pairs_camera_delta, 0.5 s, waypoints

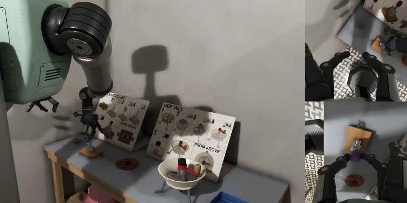R -337 190 1333, 0 97 26, 35 -24 90, 20, tips 0 -22 145, 23 80 144, 0 16 146, -23 87 141. L -520 41 1260, 8 71 70, 99 4 -15, 28, tips 0 24 145, 23 -103 129, 0 -22 147, -23 -102 129. Base. Camera 621, 0 -97 -25

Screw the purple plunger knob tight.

R: position x=+0 y=+0 z=-1 rotation rx=+0.1 ry=+40.9 rz=+10.7 grip=-15 thumb thumb_x=+0 thumb_y=+8 thumb_z=-3 index index_x=+0 index_y=+0 index_z=+0 middle middle_x=+0 middle_y=-12 middle_z=-5 ring ring_x=+0 ring_y=+1 ring_z=+0 | L: position x=+0 y=+0 z=+0 thumb thumb_x=+0 thumb_y=+0 thumb_z=+0 index index_x=+0 index_y=+0 index_z=+0 middle middle_x=+0 middle_y=+0 middle_z=+0 ring ring_x=+0 ring_y=+1 ring_z=+0 | base forward=+0 left=+0 turn_left=+0.0
